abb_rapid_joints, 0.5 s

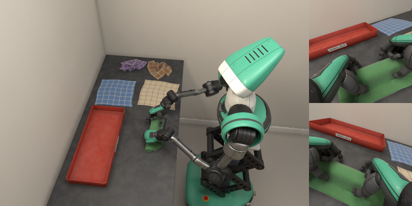R joints 22 26 -32 113 24 -68 49, 492 -45 868, 0 41 -91, 100 1 0, 41, tips 15 8 124, 15 84 125, 6 43 74, -10 40 66, -21 39 59. L joints 15 14 -21 113 19 -74 36, 494 55 867, -1 -41 -91, -100 0 1, 43, tips 15 -7 125, 15 -86 125, 6 -44 74, -11 -40 66, -22 -39 59. Torso joints 276. Base. Camera 352 1015 2229, 9 -67 -74, -99 -12 0
T_ROB_R: MoveAbsJ [22.1,25.7,-32.2,112.7,24.2,-68.2,48.8], vmax, fine, tool0;
T_ROB_R: g_MoveTo 40.7;
T_ROB_R: Set_thumb [14.7,8.2,124.4];
T_ROB_R: Set_index [14.9,84.5,125.4];
T_ROB_R: Set_middle [6.3,43.4,73.9];
T_ROB_R: Set_ring [-9.8,40.1,65.5];
T_ROB_R: Set_little [-21.2,39.0,59.2];
T_ROB_L: MoveAbsJ [15.5,13.7,-20.9,112.6,19.2,-73.6,35.5], vmax, fine, tool0;
T_ROB_L: g_MoveTo 42.6;
T_ROB_L: Set_thumb [14.6,-7.4,124.6];
T_ROB_L: Set_index [15.0,-86.2,125.3];
T_ROB_L: Set_middle [6.1,-43.9,74.0];
T_ROB_L: Set_ring [-10.5,-40.4,65.9];
T_ROB_L: Set_little [-21.6,-38.7,59.2];
Set_torso [276.4];
Set_base [0.0,0.0,0.0];

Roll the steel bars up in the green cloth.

T_ROB_R: MoveAbsJ [22.0,25.7,-32.2,112.4,24.0,-67.9,48.8], vmax, fine, tool0;
T_ROB_R: g_MoveTo 36.8;
T_ROB_R: Set_thumb [15.2,12.2,124.4];
T_ROB_R: Set_index [15.4,80.8,125.4];
T_ROB_R: Set_middle [6.6,43.3,73.1];
T_ROB_R: Set_ring [-9.9,40.0,65.0];
T_ROB_R: Set_little [-20.9,39.0,58.7];
T_ROB_L: MoveAbsJ [15.2,13.8,-20.9,112.5,19.2,-73.3,35.5], vmax, fine, tool0;
T_ROB_L: g_MoveTo 38.8;
T_ROB_L: Set_thumb [14.8,-10.8,124.6];
T_ROB_L: Set_index [15.0,-81.6,125.3];
T_ROB_L: Set_middle [6.1,-43.8,73.7];
T_ROB_L: Set_ring [-9.5,-40.4,65.9];
T_ROB_L: Set_little [-21.0,-39.2,58.7];
Set_base [0.0,0.1,0.0];
